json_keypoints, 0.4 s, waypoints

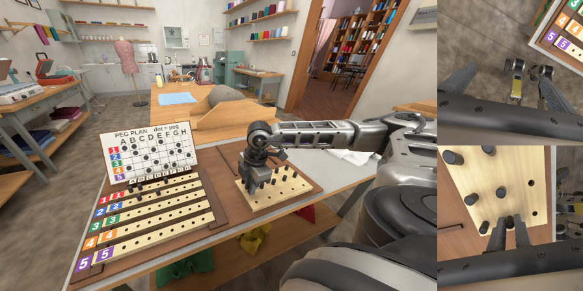R 321 -335 44, 0 0 -100, -97 26 0, 15. L 333 228 183, 0 0 -100, 0 -100 0, 110. Base. Head -36 33. Camera 112 -52 438, 68 -49 -55, -59 -81 0
{"right": {"points": [321.1, -335.6, 164.3, 337.8, -340.1, 44.2, 303.8, -330.9, 44.4]}, "left": {"points": [332.9, 228.3, 302.9, 333.0, 163.3, 182.9, 333.0, 293.3, 182.9]}, "base": [0.0, 0.0, 0.000], "head": [-0.628, 0.577]}

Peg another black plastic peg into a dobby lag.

{"right": {"points": [320.6, -335.8, 175.5, 330.6, -338.0, 55.5, 311.1, -332.9, 55.4]}, "left": {"points": [333.0, 228.3, 302.9, 333.0, 163.3, 182.9, 333.0, 293.3, 182.9]}}
